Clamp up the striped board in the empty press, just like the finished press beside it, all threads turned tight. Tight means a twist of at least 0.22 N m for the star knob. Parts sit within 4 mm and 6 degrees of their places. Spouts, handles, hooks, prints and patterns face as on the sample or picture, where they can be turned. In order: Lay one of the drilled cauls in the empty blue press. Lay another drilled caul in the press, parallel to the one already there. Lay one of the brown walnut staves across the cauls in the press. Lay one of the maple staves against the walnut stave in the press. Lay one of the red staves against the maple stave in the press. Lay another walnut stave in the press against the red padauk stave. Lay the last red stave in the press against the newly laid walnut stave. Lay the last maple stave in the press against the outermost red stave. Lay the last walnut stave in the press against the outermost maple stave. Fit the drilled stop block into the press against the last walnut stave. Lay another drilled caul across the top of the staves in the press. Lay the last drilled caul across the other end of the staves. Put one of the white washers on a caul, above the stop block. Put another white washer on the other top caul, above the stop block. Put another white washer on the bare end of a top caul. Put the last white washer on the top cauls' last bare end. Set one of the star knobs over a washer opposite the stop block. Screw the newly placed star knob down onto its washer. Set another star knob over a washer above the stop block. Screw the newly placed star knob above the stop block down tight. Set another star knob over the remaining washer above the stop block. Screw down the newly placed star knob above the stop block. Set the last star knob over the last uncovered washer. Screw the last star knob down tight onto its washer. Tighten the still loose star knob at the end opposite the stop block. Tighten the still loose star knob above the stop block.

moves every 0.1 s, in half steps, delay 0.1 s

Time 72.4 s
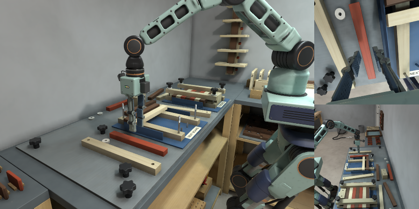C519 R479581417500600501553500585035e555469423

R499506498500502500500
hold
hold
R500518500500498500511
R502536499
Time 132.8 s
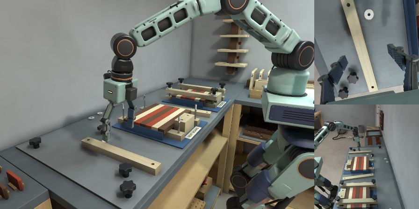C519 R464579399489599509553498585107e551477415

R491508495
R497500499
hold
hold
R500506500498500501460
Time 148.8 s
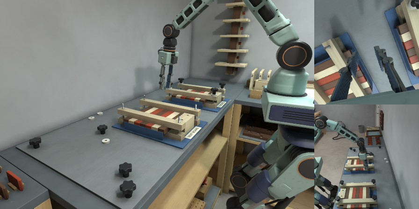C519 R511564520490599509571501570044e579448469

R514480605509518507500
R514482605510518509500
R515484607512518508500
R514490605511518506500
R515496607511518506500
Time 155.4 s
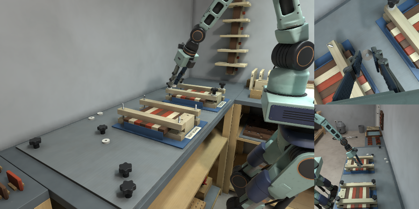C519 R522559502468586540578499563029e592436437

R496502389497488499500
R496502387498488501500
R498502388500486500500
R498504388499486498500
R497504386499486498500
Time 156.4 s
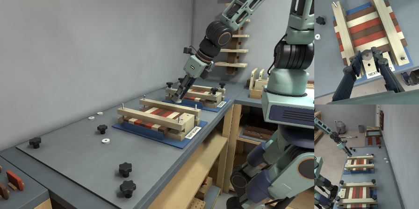C519 R521560437460586531559499580029e609437406

R499514416500488500500
R500520444498492501500
R500528474
R499526492
hold
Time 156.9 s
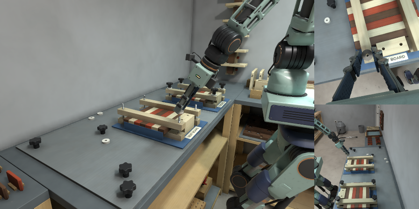C519 R521566424458586528555499584029e610440399

hold
hold
hold
R500508500502500499500
R500514500
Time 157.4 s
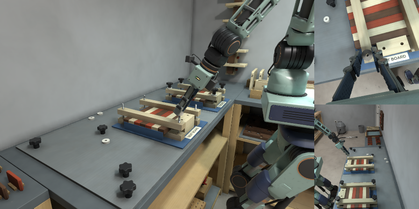C519 R521567424458586528555499584029e609441398

R498514501
R500510500
hold
R500502500
hold
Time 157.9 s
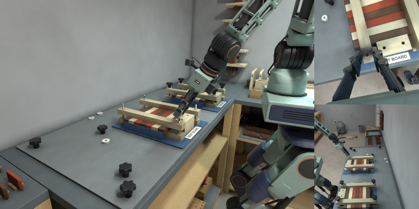C519 R520570424458586529555499584029e607442396

hold
R500514500
R500528500
R500528500503500501500
R502520499
hold
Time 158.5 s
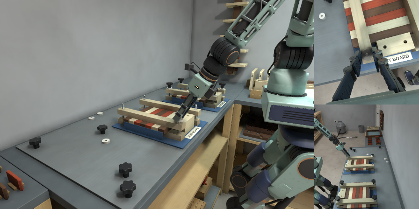C519 R520574424458586529555498584029e604445392

hold
R500502500
hold
R498502501500500500510
hold
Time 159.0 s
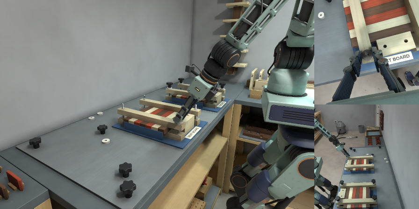C519 R521575424458586529555498584029e604446391

hold
R500500500
R502496499
R500484500
R500468500
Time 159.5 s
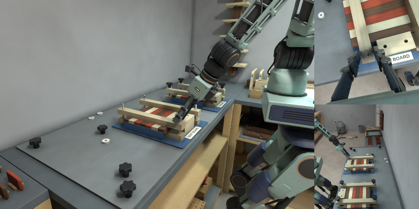C519 R521575424458586529555498584039e604446391

R500448500
R500438500
R500448500
R498462501500500500500
R498480501
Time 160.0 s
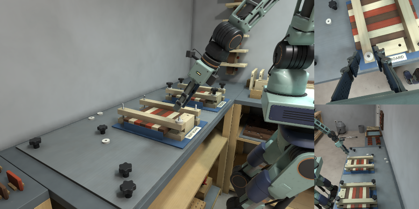C519 R521560424458586529554499584039e613438401

hold
hold
hold
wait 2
B500502500
B501506500
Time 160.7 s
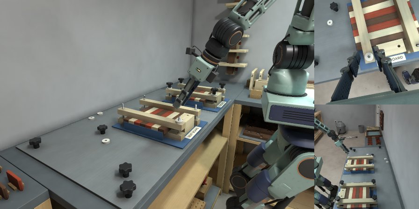C519 R520560424458586529555499584039e613438401

B502510500
B502514500
B502517501
B503520501
B503524500
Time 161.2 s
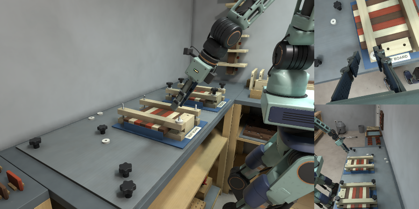C519 R517560418458586529554499584039e609438394

B504527500
B504529501
B504531501
B504534501
B505536501
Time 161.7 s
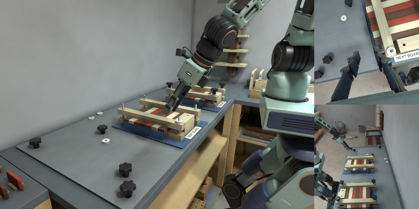C519 R509560406458586529554499584039e602438383

B505537501
B505537501
B505537501
B506537501
B506537500
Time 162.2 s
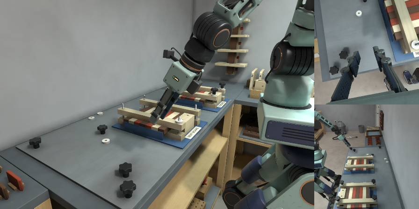C519 R498560388457586529554499584039e591438366

B505537500
B504536501
B504535501
B505532501
B505530501
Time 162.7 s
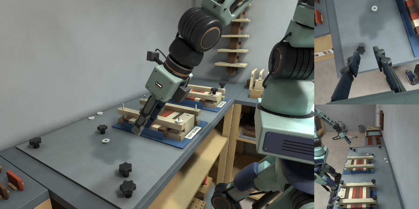C519 R487560371457586529554499584039e580438349

B504527501
B503524500
B503521500
B502518500
B502514501
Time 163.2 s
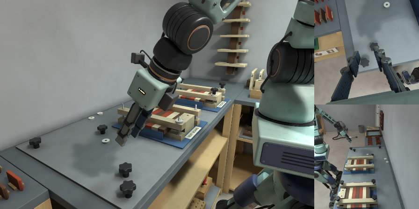C519 R479560357457586529554499584039e572438335

B501510501
R500500500 B501506500
hold
hold
hold
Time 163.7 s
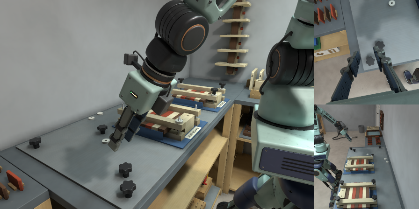C519 R477560354457586529553498584039e570438332

hold
hold
R491502519498494496507
R483504537494488492500
R477506553493484490500
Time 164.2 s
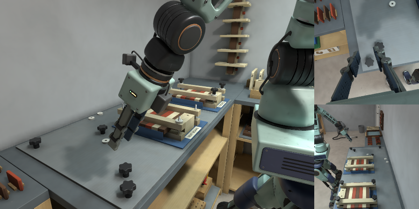C519 R476560356458587527551498586041e569438334

R475510558493480490500e452488566
R473514559493480488500e450496562
R474516561495480487500e448500561
R473516564495480487500e449504559
R473518564495478487500e446510553
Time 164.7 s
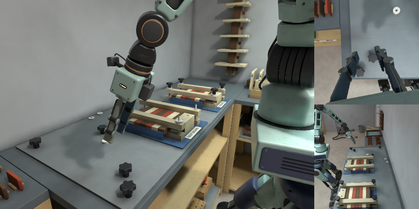C519 R468564374466593513533499594046e552435354

R468524574496474484500e436520553
R463528587497472482500
R462532594496470480500
R460534595498470479500
R462534594499470481500
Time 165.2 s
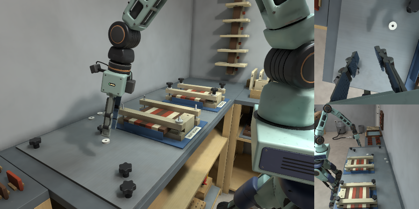C519 R459571394479598503510499599046e537442367

R462536594500470480500
R461540593500470480500
R462542585503472481500
R472538566503480488500
R483534536502488495500
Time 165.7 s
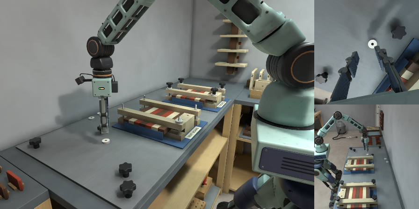C519 R449583419500600499481501598046e514463385

R493520514
hold
hold
R500498500502500499500
hold
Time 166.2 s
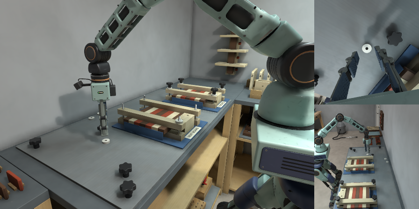C519 R448586421500600500479500598046e512466386

R500506500500500500500
R500518500
R500530500
R500540500
R501538502
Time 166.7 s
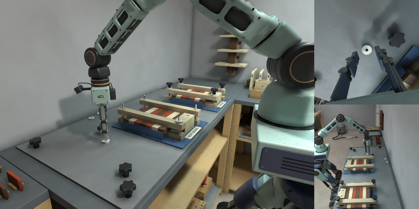C519 R448591421500600500479500598046e510469387

R501530502
R500518500
hold
R500502500
hold
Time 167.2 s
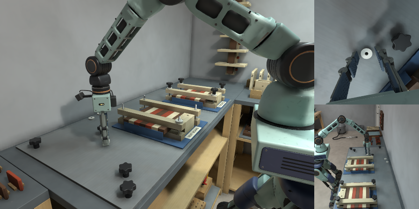C519 R448596421500600500479500598046e508472388

hold
R500500500500500500460
R500500500500500500460
R500500500500500500460
R500500500500500500462
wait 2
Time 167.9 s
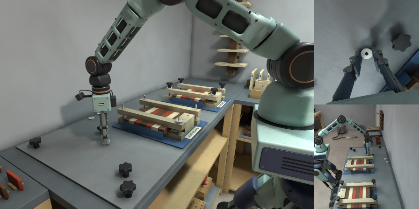C519 R448596421500600500479500598028e508472388

R503494501
R507478501500502500500
R520460507500506500500
R545448518500510500500
R566444528499516498500e543444495
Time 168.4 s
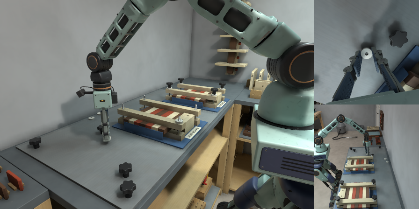C519 R451590422500600500482500598028e513465387

R577442533499518498500
R580442531499518498500
R580444531499520498500
R583448532499520498500
R587458535499520498500
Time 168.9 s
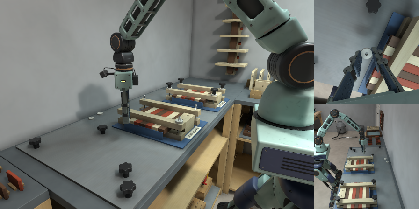C519 R472574431500600500500500600028e528449387

R590470538499520498500
R594478536499522498500
R594482538499522498500
R595486540501522497500
R593488539501522497500
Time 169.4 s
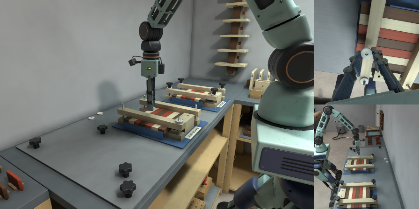C519 R495567440500600500518500598028e540442389

R594488538499522498500
R594486538500522500500
R594488538500524500500
R594490538499524498500
R594492538499522498500
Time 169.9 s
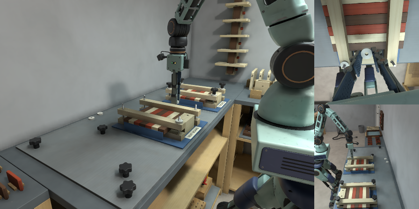C519 R524564452500600500541501591028e553436392

R590496538501520497500
R573504530501518497500e505500513
R550514520501512497500e495504513
R524524511e489508515
R506524504500502500500e488510514
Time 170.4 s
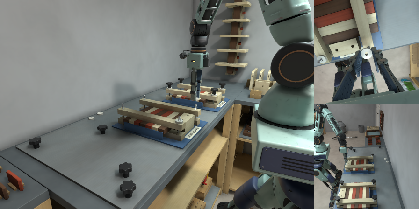C519 R543565460501600500554500584028e555436396

R500514500
hold
hold
hold
R498506501
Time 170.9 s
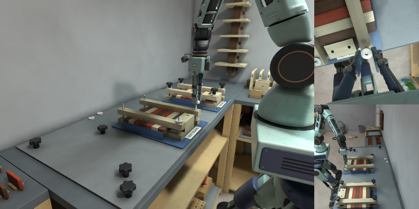C519 R543567460500600499555500584028e554437397

R498512501502500499500
R498514501
R499510498
R500506500
hold
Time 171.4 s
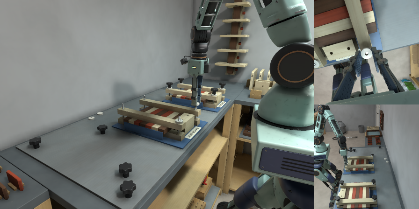C519 R543570460501600500555499584028e553438398

hold
hold
R500514500
R500528500
R500528500
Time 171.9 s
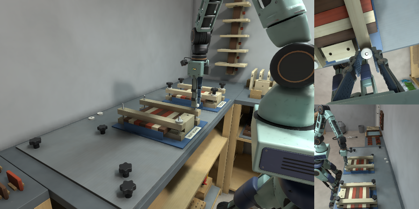C519 R543572460501600500555499584028e552439399

R500520500
R500510500
hold
hold
hold
R500502500500500500511
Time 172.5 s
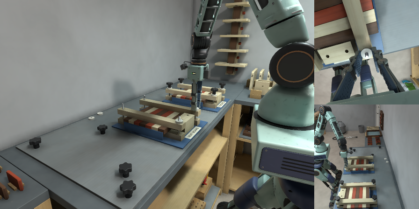C519 R543576460501600500555500584028e550440401

hold
hold
hold
R500488500
R498468501
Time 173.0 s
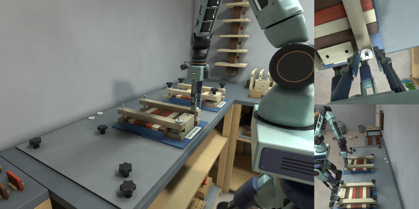C519 R543575460501600500555500584039e551440401

R486454504
R467452510502500504500
R441466519503500507500
R417484524506500508500
R403502528507500510500
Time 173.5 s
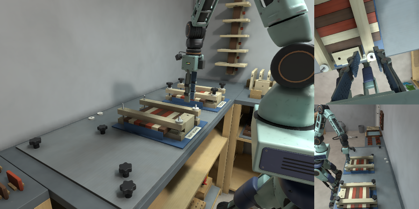C519 R531565464496600503555500584039e551438397

R397508528507500510500
R398508530507500512500
R398510530507500512500
R401510529507500512500e459526511
R399510528510500513500
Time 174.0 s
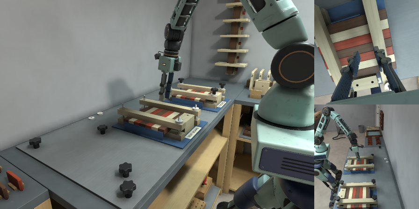C519 R506568471488599508555500584039e543444401

R400512529510500513500
R400514529507500512500
R398516532507500512500
R400516529508500514500
R401518529508500514500
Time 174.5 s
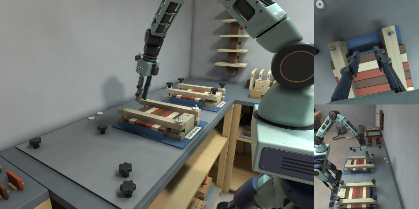C519 R475572480476596516555500584039e529456406

R401518529509500511500
R402518531509500511500
R400518529508500514500
R402520531508500514500e459562515
R402522531507500512500
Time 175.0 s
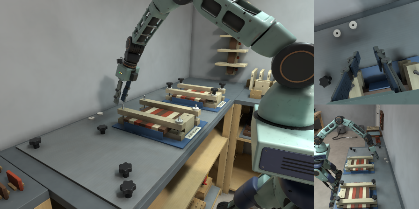C519 R447577488467592522555500584039e518471410

R402522531509500511500
R408524530509500511500
R427526522507500510500
R456526514504500509500
R480520509
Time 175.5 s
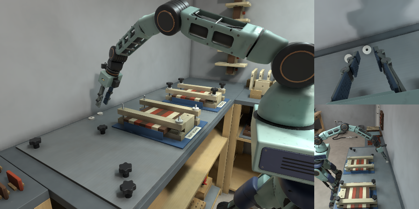C519 R427584493460588526555500584039e510488414

hold
hold
hold
R501500502
R499502503502500499507
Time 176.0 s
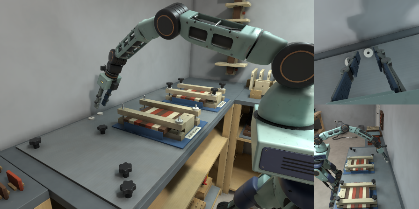C519 R425585494458587527554500584039e510491415

R497514503
R495526504
R494536507
R492538508
R493534505
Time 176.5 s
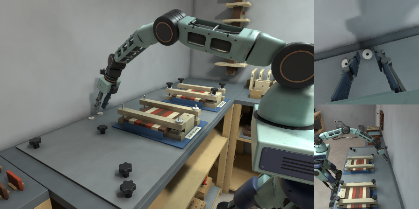C519 R424591495459587528555499584042e509495416

R494524502
hold
hold
hold
R500500500
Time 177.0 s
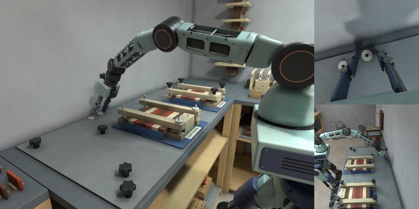C519 R423595496459587528554499584046e509500418

R500500500500500500460
R500500500500500500460
R500500500500500500460
R500500500500500500465
hold
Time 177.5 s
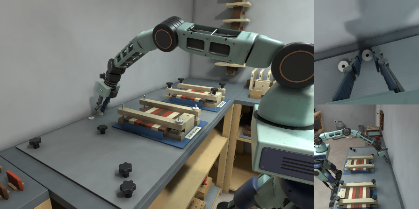C519 R423595496458587528554499584029e509500418

hold
R500498500
R506482500
R518464501
R545450503
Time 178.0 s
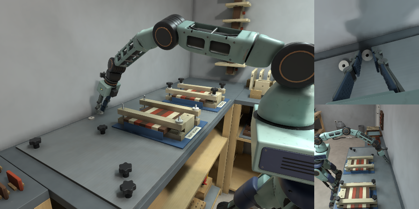C519 R424593496458587528554499584028e509499418

R571446505
R586444503
R593446504
R596450505e554420499
R596452507e556428498
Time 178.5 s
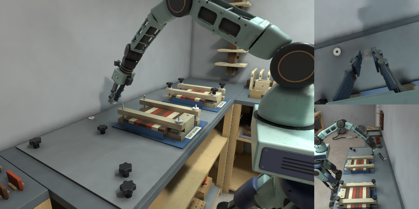C519 R447577497458586528555499584028e522471417

R596454505e558434499
R596456505
R598458506
R598460506
R586474507
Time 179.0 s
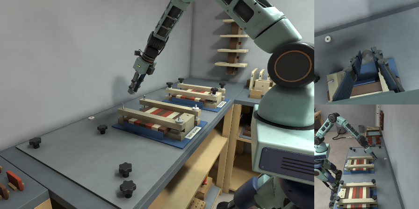C519 R474565498458586528555499584028e540454416

R565492505
R538512503
R513524501
R503520501
hold
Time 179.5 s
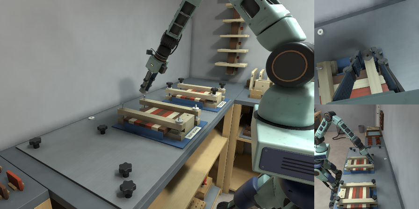C519 R483567499458587528554499584028e546452419

R500500500
hold
hold
R500506500
R500512500
R500516500501500502500
